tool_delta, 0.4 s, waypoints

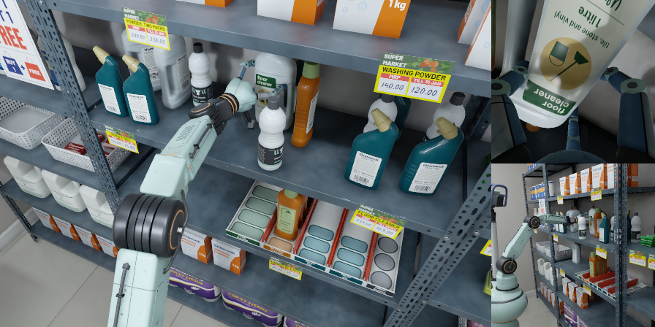R 46 533 918, 58 1 82, -82 -1 58, 93, tips 0 -74 145, 42 20 147, -37 22 147. Base. Camera 1071, 0 69 72, 100 0 0

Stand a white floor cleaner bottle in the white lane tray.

R490500498501499499490t500519503i495513497m486502498 B500500500
